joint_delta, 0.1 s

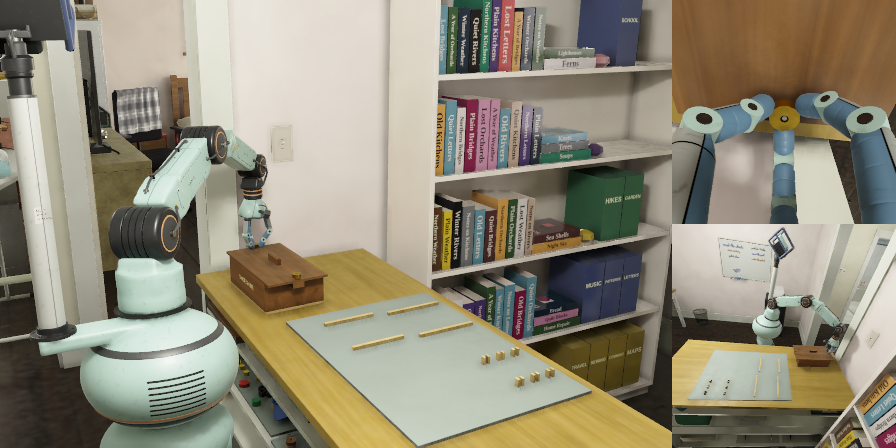R joints 39 59 53 4 64 -108, 516 -424 918, 0 0 -100, 37 93 0, 21, tips 0 -17 148, 16 10 147, -16 9 147. Torso joints 304. Base. Camera -1493 242 1586, 87 -41 -28, -43 -90 -1

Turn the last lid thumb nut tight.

R500500500500500500483t500513493i485491491m516491490 B500500500
